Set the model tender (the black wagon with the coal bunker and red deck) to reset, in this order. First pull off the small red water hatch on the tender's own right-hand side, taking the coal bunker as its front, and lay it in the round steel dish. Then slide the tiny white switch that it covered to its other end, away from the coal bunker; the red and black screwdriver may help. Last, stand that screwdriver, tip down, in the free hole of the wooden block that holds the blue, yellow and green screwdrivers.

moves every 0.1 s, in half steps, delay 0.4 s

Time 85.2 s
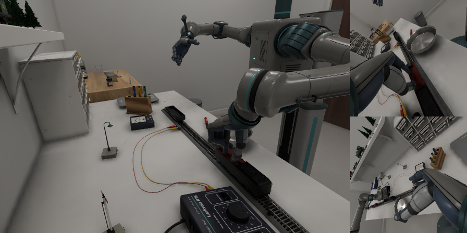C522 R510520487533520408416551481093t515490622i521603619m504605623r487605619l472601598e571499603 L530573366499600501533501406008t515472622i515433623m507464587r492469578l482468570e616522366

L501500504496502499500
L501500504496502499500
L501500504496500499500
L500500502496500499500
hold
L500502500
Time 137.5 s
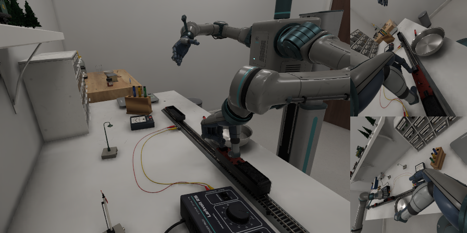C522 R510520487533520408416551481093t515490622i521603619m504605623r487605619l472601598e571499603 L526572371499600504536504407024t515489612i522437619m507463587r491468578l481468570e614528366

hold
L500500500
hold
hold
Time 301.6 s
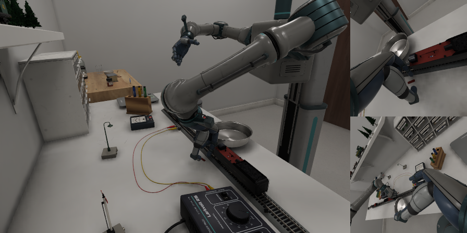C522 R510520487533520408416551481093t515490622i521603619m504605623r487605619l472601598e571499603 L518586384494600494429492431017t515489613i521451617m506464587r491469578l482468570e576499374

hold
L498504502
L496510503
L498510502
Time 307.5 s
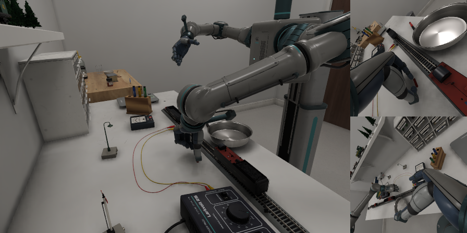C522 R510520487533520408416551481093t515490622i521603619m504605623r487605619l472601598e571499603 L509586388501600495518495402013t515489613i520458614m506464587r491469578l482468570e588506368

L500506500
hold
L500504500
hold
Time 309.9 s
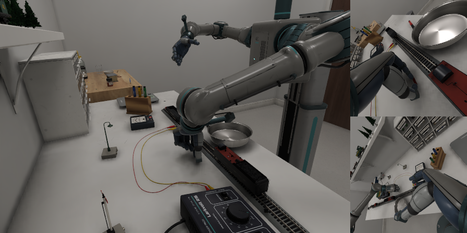C522 R510520487533520408416551481093t515490622i521603619m504605623r487605619l472601598e571499603 L508588388501600495518495402009t519484615i520457614m506464587r491469578l482468570e587506368

hold
hold
Li500503498
hold
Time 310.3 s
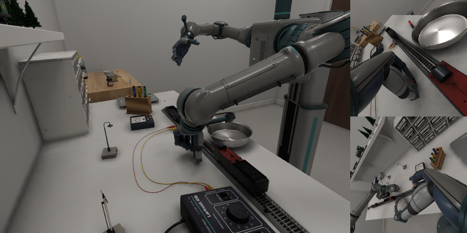C522 R510520487533520408416551481093t515490622i521603619m504605623r487605619l472601598e571499603 L509588388501600495518495402009t518484615i520457614m506464587r491469578l482468570e587506368

hold
hold
hold
hold
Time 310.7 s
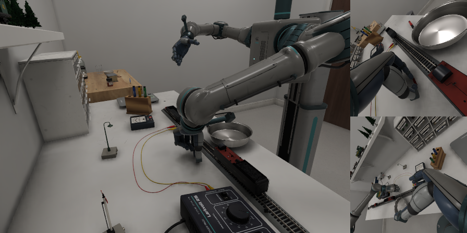C522 R510520487533520408416551481093t515490622i521603619m504605623r487605619l472601598e571499603 L509587388501600495518495402009t518485615i520458614m506464587r491469578l482468570e587506368

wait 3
L500500500
L500498500
L500496500
L500494500
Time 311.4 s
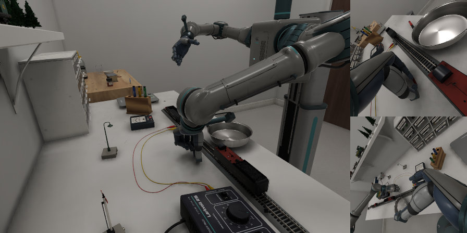C522 R510520487533520408416551481093t515490622i521603619m504605623r487605619l472601598e571499603 L509587388501600495518495402009t518485615i520458613m506464587r491469578l482468570e587506368

L500494500
hold
hold
L500488500499496496500t499501500i499494503
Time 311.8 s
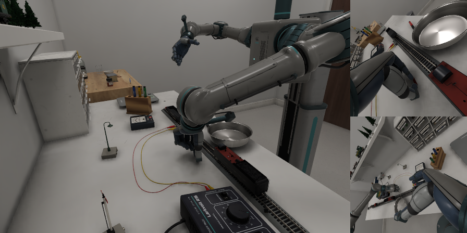C522 R510520487533520408416551481093t515490622i521603619m504605623r487605619l472601598e571499603 L509587388501600495518495402007t518484615i520460612m506464587r491469578l482468570e587506368

L498478500499492492500t497506497i497471505
L498478502498490488500i495456501
L500486502500488486500
L500494502500488488500t499498499i498480501
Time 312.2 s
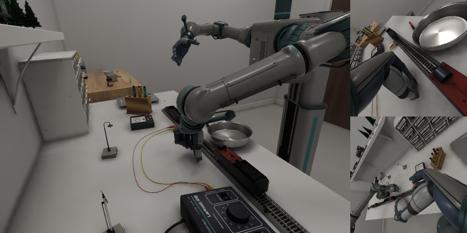C522 R510520487533520408416551481093t515490622i521603619m504605623r487605619l472601598e571499603 L509586388502600495518495402007t518484615i520460612m506464587r491469578l482468570e588506368

L502502502498490490500t499500500i500494497
Lt500501500i500499498
L500500500500498498500t499502501
Lt498501500
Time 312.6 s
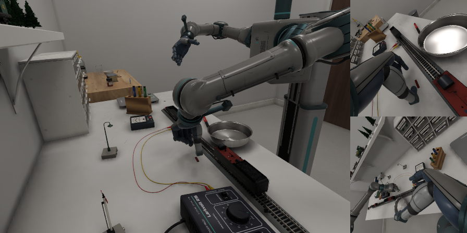C522 R510520487533520408416551481093t515490622i521603619m504605623r487605619l472601598e571499603 L509582388512599495526492404034t515489612i515417615m506464587r491469578l482468570e586504368

Lt500500499
Lt501500499
hold
hold
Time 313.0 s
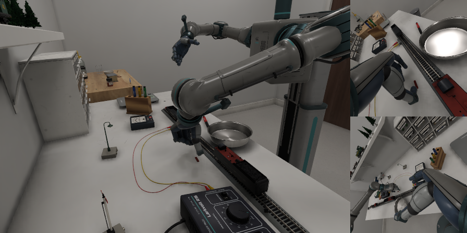C522 R510520487533520408416551481093t515490622i521603619m504605623r487605619l472601598e571499603 L509582388515599495529491405035t515490613i515416613m506464587r491469578l482468570e585504369

Li504505503
hold
Li504505502
Li504505502
Li504505502
Li503505502
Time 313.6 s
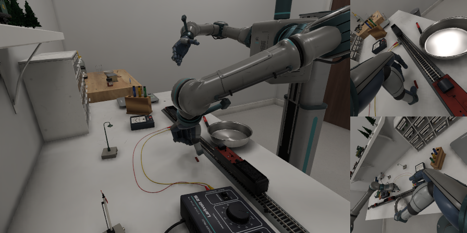C522 R510520487533520408416551481093t515490622i521603619m504605623r487605619l472601598e571499603 L509582388514599495528491405033t515489612i518419615m506464587r491469578l482468570e585504369

Li501505501
Li500505501
Li500505501
Li500505501
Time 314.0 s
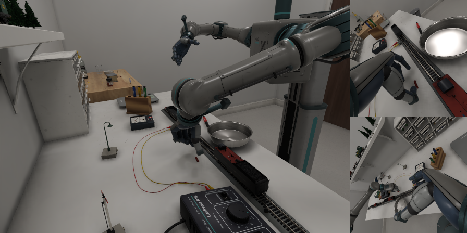C522 R510520487533520408416551481093t515490622i521603619m504605623r487605619l472601598e571499603 L509582388514599495528491405030t515489612i523425618m506464587r491469578l482468570e585504369

Li500505501
Li500505500
L500502500i500505500
L500506500500498500500i499505500
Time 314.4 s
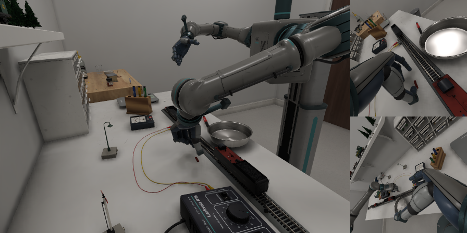C522 R510520487533520408416551481093t515490622i521603619m504605623r487605619l472601598e571499603 L509582388514599495528491405027t515489612i523431619m506464587r491469578l482468570e585504369

L498508500500496500500i499505500
L498510500500496500500i499505500
L500512502500496502500i500505500
L500514502i500506499
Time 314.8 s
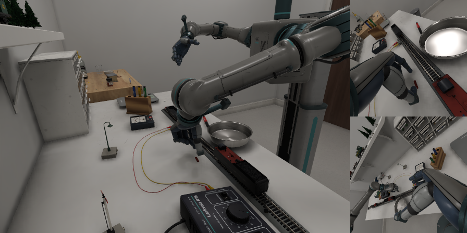C522 R510520487533520408416551481093t515490622i521603619m504605623r487605619l472601598e571499603 L509583388514599495529491405025t515490612i523436619m506464587r491469578l482468570e585504369

L500512500i499507498
L498506500i499508498
Li499507498
L500500500i500507497
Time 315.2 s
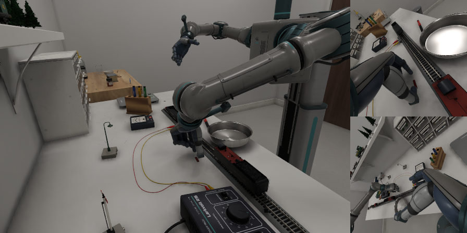C522 R510520487533520408416551481093t515490622i521603619m504605623r487605619l472601598e571499603 L509585389514599495532491406021t515490612i522443619m506464587r491469578l482468570e586505369

Li499508497
hold
hold
hold
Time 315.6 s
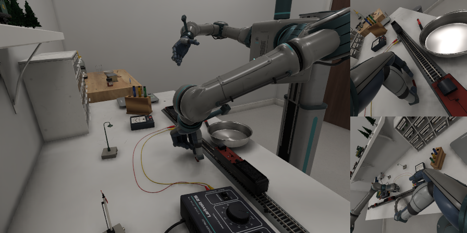C522 R510520487533520408416551481093t515490622i521603619m504605623r487605619l472601598e571499603 L509586389514599495532491406017t515490612i521452617m506464587r491469578l482468570e585505369

L500502500
hold
L500504500
L500506500
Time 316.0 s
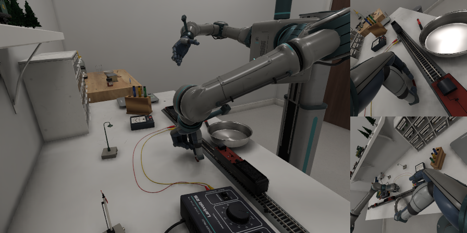C522 R510520487533520408416551481093t515490622i521603619m504605623r487605619l472601598e571499603 L509586389514599495532491406014t515490612i520458614m506464587r491469578l482468570e585505369

L500506500
L500504500
L500504500
L500504500
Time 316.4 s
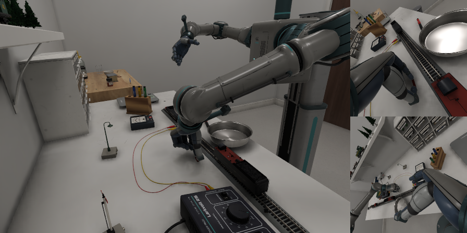C522 R510520487533520408416551481093t515490622i521603619m504605623r487605619l472601598e571499603 L509587389514599495532491406014t515490612i520458614m506464587r491469578l482468570e585505369

Li500499500
hold
hold
Li500498501
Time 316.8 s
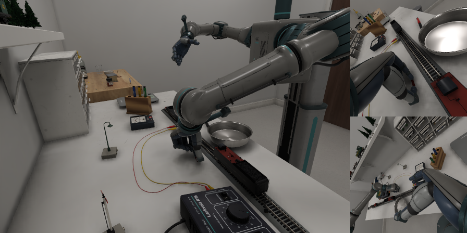C522 R510520487533520408416551481093t515490622i521603619m504605623r487605619l472601598e571499603 L509588389514599495532491406014t515490612i520459614m506464587r491469578l482468570e584505369

hold
L500502498504500499500
L500502498508500501500i500497501
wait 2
Lt501499501i500498502
Lt502495501
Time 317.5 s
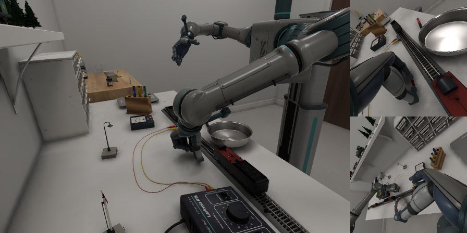C522 R510520487533520408416551481093t515490622i521603619m504605623r487605619l472601598e571499603 L509588389514599498532494405014t515490612i520459614m506464587r491469578l482468570e584505369

Lt503493501
Lt503493501i500498501
Lt503492501
Lt503492500
Lt503492500
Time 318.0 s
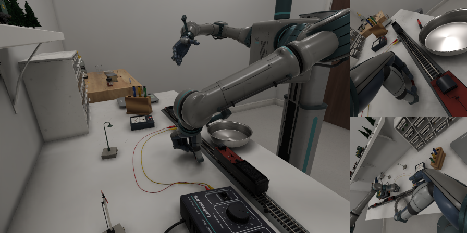C522 R510520487533520408416551481093t515490622i521603619m504605623r487605619l472601598e571499603 L509588389513599499532495405011t516487613i520459614m506464587r491469578l482468570e584505369

Lt503495500
Lt499499500
hold
hold
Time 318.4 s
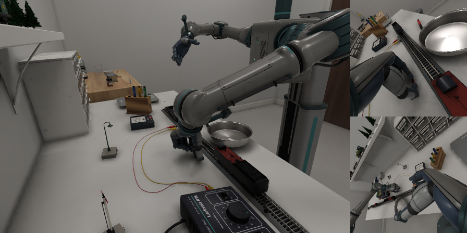C522 R510520487533520408416551481093t515490622i521603619m504605623r487605619l472601598e571499603 L509587389513599499532494405007t520481615i520455615m506464587r491469578l482468570e584505369

hold
L502504500498500500500
L502504500496500499500
L500502500496500499500
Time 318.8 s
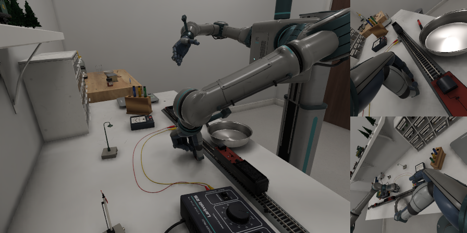C522 R510520487533520408416551481093t515490622i521603619m504605623r487605619l472601598e571499603 L509587389513599499532494405006t521481616i520455615m506464587r491469578l482468570e584505369

L500500500496500499500
L500496500
L500494500
L500492500
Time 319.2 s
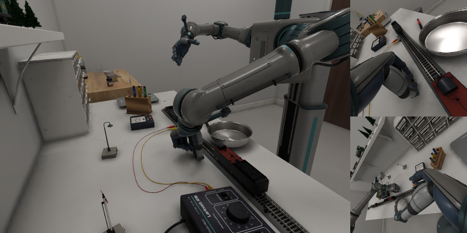C522 R510520487533520408416551481093t515490622i521603619m504605623r487605619l472601598e571499603 L509587389514599496532492406006t520481616i520455615m506464587r491469578l482468570e584505369

hold
hold
hold
L499484506
